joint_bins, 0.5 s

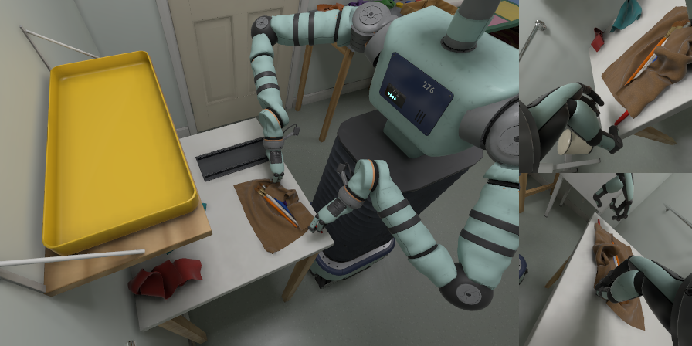R joints 73 57 -91 115 67 -34 24, 410 -80 13, 0 0 -100, 34 94 0, 0, tips 12 36 104, 18 40 105, 3 38 105. L joints 37 40 -58 134 58 -135 136, 369 124 37, 0 0 -100, -98 -21 0, 28, tips 13 -11 91, 13 -67 93, 6 -37 62. Torso joints 228. Base. Camera 676 337 709, -26 -53 -80, -91 40 3

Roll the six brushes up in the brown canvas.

128 128 128 128 128 128 128 0 128 128 128 128 128 128 128 128 128 128 128 128 128 128 128 128 39 128 124 128 128 131 128 128 128 128 128 128 128 128
